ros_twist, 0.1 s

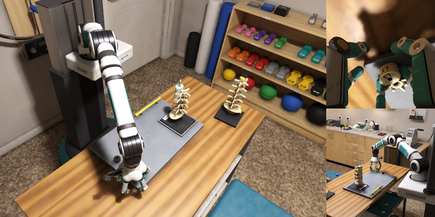R 632 -392 42, -1 5 -100, -16 99 5, 71, tips 0 -41 146, 39 -13 146, 26 36 147, -26 36 148, -39 -13 146. Base. Camera 943 -790 921, -35 65 -68, 84 54 8

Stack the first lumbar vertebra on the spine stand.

twist: {linear: {x: 0.000, y: 0.000, z: 0.000}, angular: {x: 0.00, y: 0.00, z: 0.00}}
gripper: {position: 0.071}
thumb: {thumb_x: 0.000, thumb_y: 0.000, thumb_z: 0.000}
index: {index_x: 0.000, index_y: 0.000, index_z: 0.000}
middle: {middle_x: -0.016, middle_y: -0.001, middle_z: 0.003}
ring: {ring_x: 0.000, ring_y: 0.000, ring_z: 0.000}
little: {little_x: 0.000, little_y: 0.000, little_z: 0.000}
cmd_vel: {linear: {x: 0.000, y: 0.000}, angular: {z: 0.00}}
